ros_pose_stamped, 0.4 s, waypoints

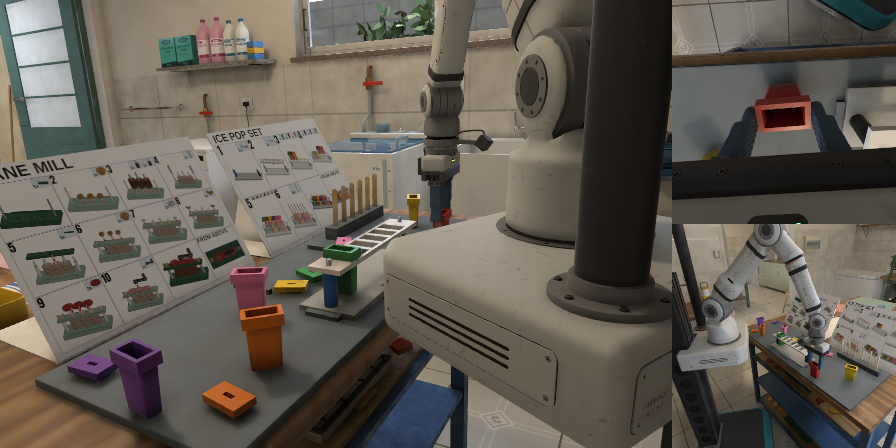R 479 -183 908, 1 0 -100, -51 86 0, 52. Base. Camera -287 516 1171, 83 -49 -26, -52 -86 -5
pose: {position: {x: 0.4792, y: -0.1830, z: 0.9079}, orientation: {x: -0.262, y: 0.965, z: -0.002, w: 0.003}}
gripper: {position: 0.0524}
base: {forward: 0.0000, left: 0.0000, turn_left: 0.000}

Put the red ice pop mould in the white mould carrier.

pose: {position: {x: 0.4794, y: -0.1830, z: 0.9147}, orientation: {x: -0.271, y: 0.963, z: 0.000, w: -0.001}}
gripper: {position: 0.0420}
